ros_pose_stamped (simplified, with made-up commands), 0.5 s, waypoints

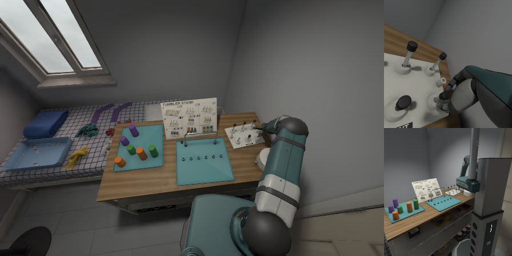R 723 -206 81, 0 0 -100, 95 -32 0, 15, tips 15 26 124, 16 69 125, 6 44 74. Base. Camera 13 188 959, 60 12 -79, 20 -98 0
pose: {position: {x: 0.7232, y: -0.2055, z: 0.0811}, orientation: {x: -0.813, y: -0.582, z: -0.002, w: 0.001}}
gripper: {position: 0.0154}
thumb: {thumb_x: 0.0153, thumb_y: 0.0259, thumb_z: 0.1239}
index: {index_x: 0.0157, index_y: 0.0686, index_z: 0.1252}
middle: {middle_x: 0.0061, middle_y: 0.0438, middle_z: 0.0741}
base: {forward: 0.0000, left: 0.0000, turn_left: 0.000}

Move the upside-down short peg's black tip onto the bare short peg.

pose: {position: {x: 0.7230, y: -0.2058, z: 0.0814}, orientation: {x: -0.813, y: -0.582, z: -0.002, w: 0.001}}
gripper: {position: 0.0066}
thumb: {thumb_x: 0.0155, thumb_y: 0.0315, thumb_z: 0.1239}
index: {index_x: 0.0158, index_y: 0.0617, index_z: 0.1253}
middle: {middle_x: 0.0058, middle_y: 0.0436, middle_z: 0.0734}
